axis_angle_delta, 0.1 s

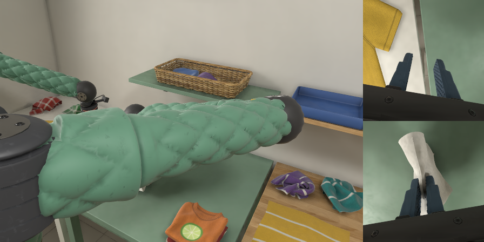R 649 7 921, 9 0 -100, 1 -100 0, 10. L 693 291 942, 14 0 -99, -34 -94 -5, 34. Base. Camera -31 -546 1558, 77 43 -46, 50 -87 3

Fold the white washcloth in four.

right position: 0.5 0.2 3.9; rotation: 0.60 0.14 -0.79 0.7; gripper: 0.5
left position: 0.0 0.0 0.0
base: 0.0 0.0 0.0
